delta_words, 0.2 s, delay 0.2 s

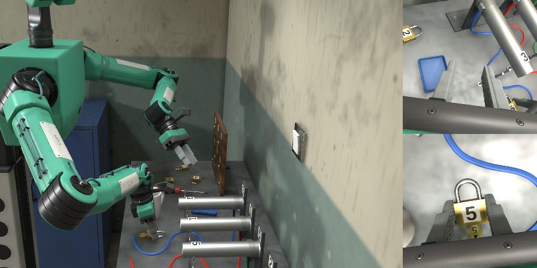R -119 786 1192, 28 96 5, 16 0 -99, 39. L -14 610 1353, 58 64 -50, -50 -21 -84, 33. Base. Camera 1622, 1 35 94, 100 -4 0

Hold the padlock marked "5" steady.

R up 8 close 10 L right 0 B500500500
